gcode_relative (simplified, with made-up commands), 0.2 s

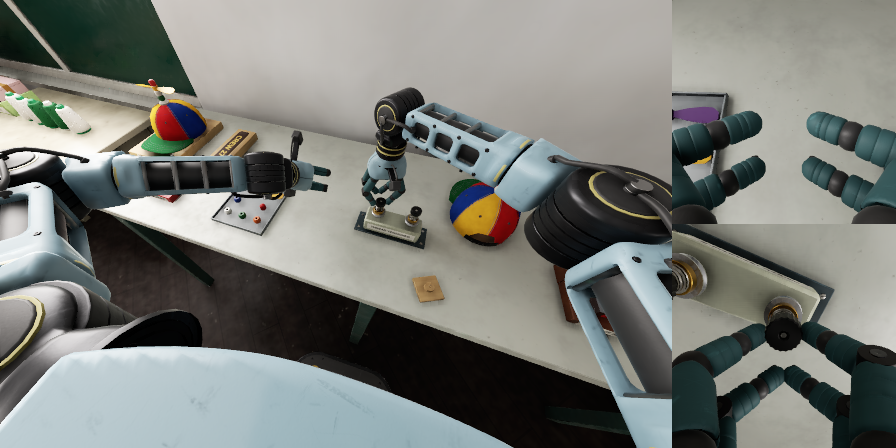R 541 33 108, 0 0 -100, -35 94 0, 22, tips 18 -19 131, 19 19 131, -19 7 127, -19 -7 127. L 541 226 126, 75 -2 -66, -2 -100 1, 26, tips 19 21 109, 19 -21 109, -19 -21 109, -19 21 109. Base. Head 17 54. Camera 124 23 543, 55 17 -81, 30 -96 0

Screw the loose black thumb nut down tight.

T1 G91 G1 X0.0 Y0.0 Z0.0 A0.0 B0.0 C0.0 S30.4
T1 M100 (thumb) 0.0 -6.6 -0.2
T1 M100 (index) 0.0 6.9 -0.1
T1 M100 (middle) 0.0 7.8 1.0
T1 M100 (ring) 0.0 -7.8 1.0
T2 G91 G1 X0.0 Y0.0 Z0.0 A0.0 B0.0 C0.0 S26.8
